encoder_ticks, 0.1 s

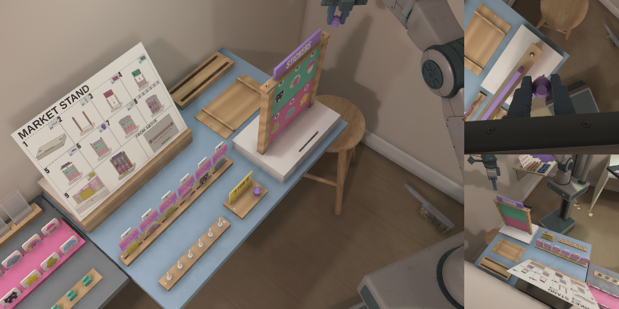R joints -5 44 -8 48 2 79 20, 738 2 407, 16 -7 -99, -36 -93 1, 22. Torso joints 579. Base. Camera -56 643 1218, 52 -23 -83, -40 -92 1
1991,2553,1952,2591,2073,2948,2279,22,579,0,0,2048

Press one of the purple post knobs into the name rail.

1994,2631,1948,2501,2077,2956,2308,0,579,0,0,2048
